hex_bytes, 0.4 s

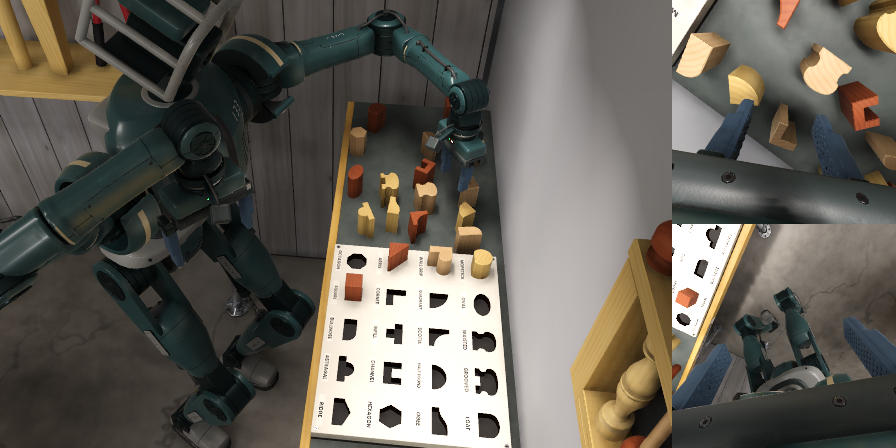R -180 756 658, 0 100 0, -78 0 -63, 110. L 262 999 1050, 0 100 -1, -43 1 90, 58. Base. Camera 1124, 0 74 67, 100 -1 0

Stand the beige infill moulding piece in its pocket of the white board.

800800800800800800000509BF07F97FB7EC45E78E800800800
